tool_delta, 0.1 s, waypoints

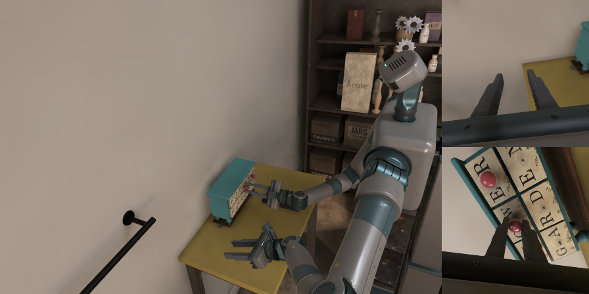R 15 1050 1266, -88 0 48, -29 80 -53, 25. L -67 968 823, -79 43 44, 49 0 87, 48. Base. Camera 1199, -6 53 84, 99 11 0

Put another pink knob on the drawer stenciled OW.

R499500502499501556492 L500501501 B500500500
